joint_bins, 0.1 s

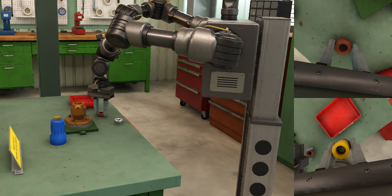R joints 111 29 -107 102 -70 -4 -24, 615 -197 182, 39 5 -92, 12 -99 0, 31. L joints 99 -12 -125 64 -59 23 68, 572 -22 19, 0 0 -100, 98 -21 0, 35. Torso joints 695. Base. Camera 124 1381 499, 16 -95 -27, -98 -18 3

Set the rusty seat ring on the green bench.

128 128 128 128 128 128 128 1 128 128 128 129 128 128 128 129 128 128 128 128
